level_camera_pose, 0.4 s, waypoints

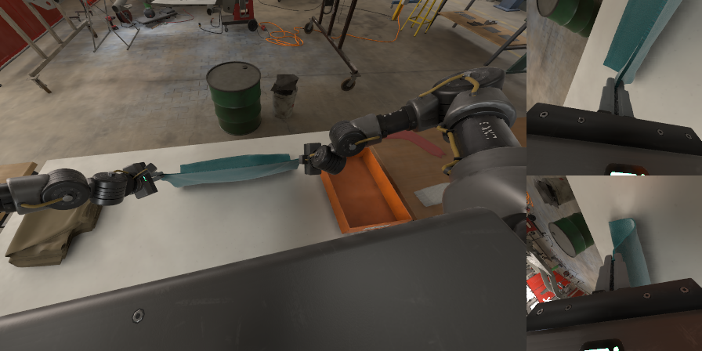R 163 578 446, -16 77 62, 6 64 -77, 3. L -401 577 362, 9 74 67, 35 60 -72, 3. Base. Head -12 58. Camera 777, 0 85 53, 100 0 0
R541644362484577562506564423003 L400644340509574567535560428003 B500500500 E500500

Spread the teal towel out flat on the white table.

R542656350484577562506564423000 L401656329509575566538559429000 E501500
